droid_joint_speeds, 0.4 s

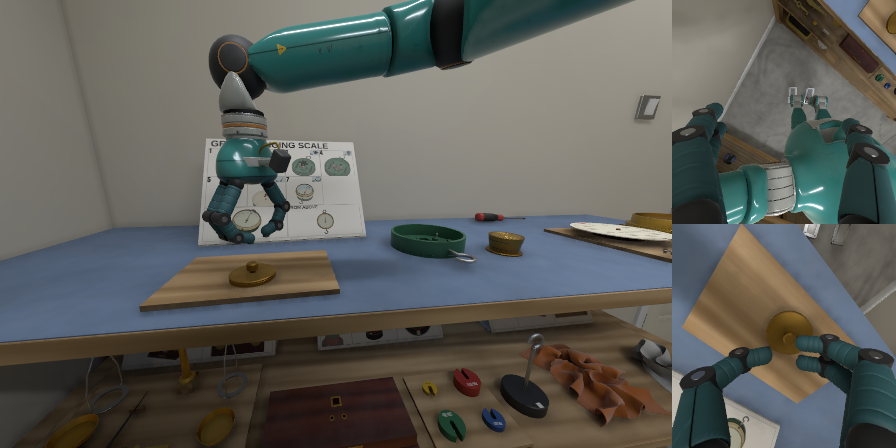R joints 115 65 -91 102 -80 78 135, 510 -180 72, 0 -1 -100, -26 96 -1, 23, tips 0 -20 130, 12 19 130, -12 20 131. L joints 153 84 -74 112 -40 114 -16, 302 217 398, 0 0 -100, 0 -100 0, 126, tips 0 75 145, 12 -74 147, -12 -74 147. Torso joints 413. Base. Head -40 13. Camera 172 -60 174, 75 -63 -22, -64 -77 0

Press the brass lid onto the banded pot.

[-0.05, -0.09, -0.01, -0.06, -0.05, -0.05, 0.03, 0.82, 0.000, 0.000, 0.000, 0.000, 0.000, 0.000, 0.000, 0.000, 0.000, 0.00, 0.00, 0.00, 0.00, 0.00, 0.00, 0.00, 0.00, 0.000, 0.000, 0.000, 0.000, 0.000, 0.000, 0.000, 0.000, 0.000, 0.000, 0.000, 0.000, 0.000, 0.00, 0.00]
